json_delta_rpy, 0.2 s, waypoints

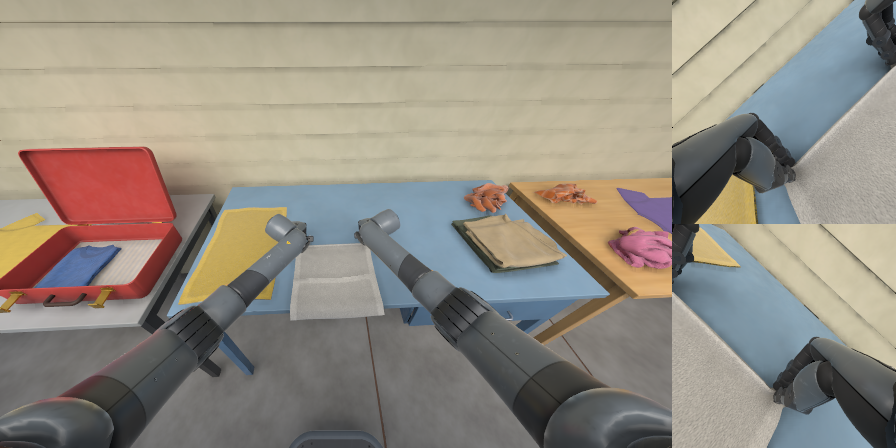R 746 -112 848, 3 1 -100, 97 22 3, 0, tips 16 38 124, 24 50 125, 6 52 126, -13 47 121. L 727 134 851, 5 -2 -100, -99 12 -5, 0, tips 16 -34 124, 24 -50 125, 6 -52 126, -13 -48 121. Base. Head 0 43. Camera 133 0 1508, 73 0 -68, 0 -100 0

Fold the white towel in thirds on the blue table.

{"right": {"position": {"x": 0.3, "y": -1.4, "z": 0.8}, "rotation": {"roll": -0.1, "pitch": 0.0, "yaw": 0.0}, "thumb": {"thumb_x": 4.7, "thumb_y": 30.6, "thumb_z": -13.8}, "index": {"index_x": -1.0, "index_y": -17.3, "index_z": -7.5}, "middle": {"middle_x": 0.0, "middle_y": -9.5, "middle_z": -5.1}, "ring": {"ring_x": 0.4, "ring_y": 0.8, "ring_z": 0.0}}, "left": {"position": {"x": 0.5, "y": 1.0, "z": 0.6}, "thumb": {"thumb_x": 5.0, "thumb_y": -32.5, "thumb_z": -14.0}, "index": {"index_x": -1.4, "index_y": 17.2, "index_z": -7.6}, "middle": {"middle_x": 0.0, "middle_y": 11.4, "middle_z": -6.0}, "ring": {"ring_x": -0.1, "ring_y": -0.7, "ring_z": 0.0}}}
